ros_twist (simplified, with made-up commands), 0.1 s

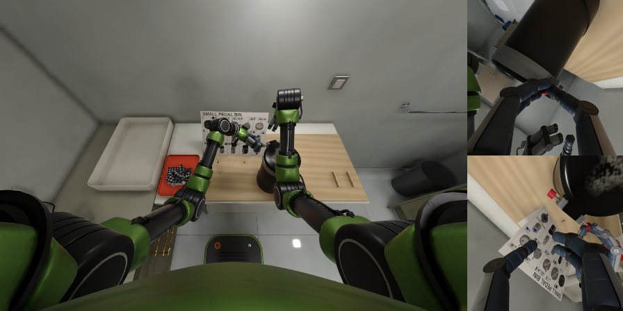R 641 -199 1188, 11 11 -99, -87 49 -5, 24, tips 0 -21 146, 12 20 146, -12 20 146. L 566 -136 1119, -33 -85 -42, 89 -12 -44, 0, tips 0 10 145, 12 1 143, -12 -12 147. Base. Head 0 58. Camera 104 0 1762, 53 0 -85, 0 -100 0

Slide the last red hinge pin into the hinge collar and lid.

right_twist: {linear: {x: 0.000, y: 0.000, z: 0.000}, angular: {x: 0.00, y: 0.00, z: 0.00}}
right_gripper: {position: 0.025}
right_thumb: {thumb_x: 0.000, thumb_y: 0.000, thumb_z: 0.000}
right_index: {index_x: 0.000, index_y: 0.000, index_z: 0.000}
right_middle: {middle_x: 0.000, middle_y: 0.000, middle_z: 0.000}
left_twist: {linear: {x: 0.000, y: 0.000, z: 0.000}, angular: {x: 0.00, y: 0.00, z: 0.00}}
left_gripper: {position: 0.000}
left_thumb: {thumb_x: 0.000, thumb_y: 0.000, thumb_z: 0.000}
left_index: {index_x: 0.000, index_y: 0.000, index_z: 0.000}
left_middle: {middle_x: 0.000, middle_y: 0.000, middle_z: 0.000}
cmd_vel: {linear: {x: 0.000, y: 0.000}, angular: {z: 0.00}}
head: {pan: 0.00, tilt: 0.00}
